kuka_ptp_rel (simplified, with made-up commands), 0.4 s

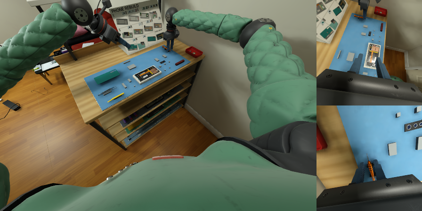R joints 89 39 -93 72 -90 88 8, 955 -320 42, -4 -2 -100, -41 91 0, 27. L joints 75 41 -62 119 81 -69 8, 720 10 227, 28 -61 -74, -91 -41 0, 38. Torso joints 580. Base. Camera 133 -18 506, 53 -13 -83, -24 -97 0

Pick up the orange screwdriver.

R: PTP_REL {A1 -0.08, A2 -0.04, A3 -0.85, A4 -0.01, A5 0.22, A6 -0.88, A7 0.03}
